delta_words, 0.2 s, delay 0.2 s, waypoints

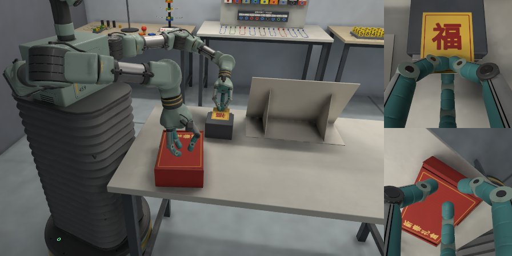R -24 510 752, 17 98 -1, -98 17 3, 30, tips 0 -23 147, 20 11 146, -20 12 146. L 142 603 1218, -12 69 -71, -91 -36 -20, 0, tips 0 8 147, 6 -2 144, -6 -4 146. Base. Camera 1469, 1 50 86, 100 -1 0

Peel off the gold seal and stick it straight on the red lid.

R right 0 tipaway 0 open 1t500500500i500500500m500500500 L right 2 up 5 near 1 tipaway 0t500486492i488505492m515509490 B500500500
